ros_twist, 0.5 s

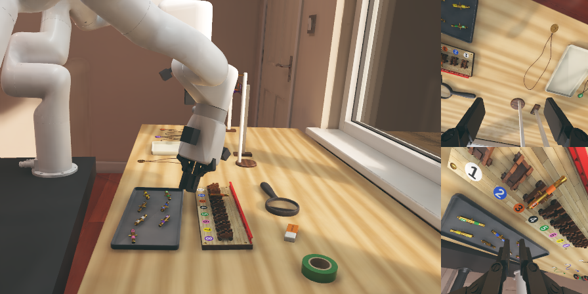R 418 7 74, -29 -21 -93, 59 -80 0, 15. L 467 274 211, 0 0 -100, -21 98 0, 89. Camera 293 -813 392, 22 94 -27, 98 -21 5

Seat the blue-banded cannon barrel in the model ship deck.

right_twist: {linear: {x: -0.090, y: -0.026, z: -0.017}, angular: {x: 0.01, y: -0.01, z: 0.73}}
right_gripper: {position: 0.015}
left_twist: {linear: {x: 0.000, y: 0.000, z: 0.000}, angular: {x: 0.00, y: 0.00, z: 0.00}}
left_gripper: {position: 0.089}
